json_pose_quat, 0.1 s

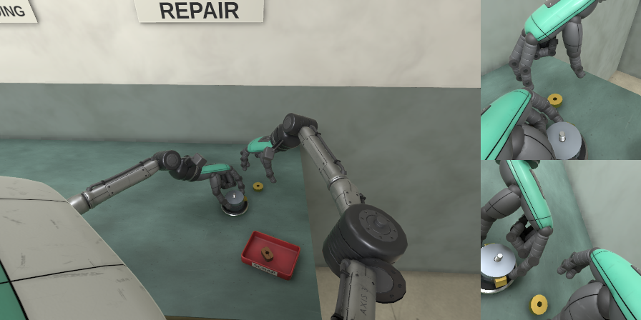R 684 -155 75, 0 -1 -100, 55 83 -1, 81, tips 15 -3 125, 23 92 126, 6 94 125, -10 40 66, -21 39 59. L 610 -92 44, -30 -50 -82, -85 52 -1, 32, tips 15 -14 124, 15 -77 126, 6 -45 62, -10 -43 56, -22 -42 51. Base. Camera 41 -168 687, 75 8 -66, 8 -100 -2
{"right": {"position": [0.684, -0.155, 0.075], "rotation": [0.001, 0.289, 0.957, -0.003], "gripper": 0.081, "thumb": [0.015, -0.003, 0.125], "index": [0.023, 0.092, 0.126], "middle": [0.006, 0.094, 0.125], "ring": [-0.010, 0.040, 0.066], "little": [-0.021, 0.039, 0.059]}, "left": {"position": [0.610, -0.092, 0.044], "rotation": [0.263, 0.464, -0.832, 0.152], "gripper": 0.032, "thumb": [0.015, -0.014, 0.124], "index": [0.015, -0.077, 0.126], "middle": [0.006, -0.045, 0.062], "ring": [-0.010, -0.043, 0.056], "little": [-0.022, -0.042, 0.051]}, "base": [0.000, 0.000, 0.000]}

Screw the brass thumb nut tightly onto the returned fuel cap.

{"right": {"gripper": 0.066, "thumb": [0.015, 0.004, 0.124], "index": [0.024, 0.084, 0.126], "middle": [0.006, 0.082, 0.126]}, "left": {"gripper": 0.034, "thumb": [0.015, -0.012, 0.124], "index": [0.015, -0.078, 0.126]}}
